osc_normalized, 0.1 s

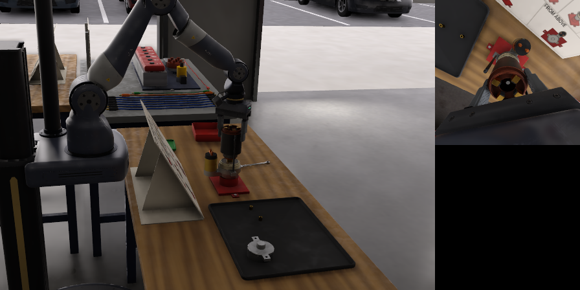R 526 -2 190, -1 0 -100, -77 64 1, 71. Base. Camera 40 -1538 783, 26 90 -36, 97 -26 4

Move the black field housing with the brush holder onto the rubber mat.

[0.002, -0.004, 0.143, 0.000, 0.000, 0.000, -0.12, 0.000, 0.000, 0.000]
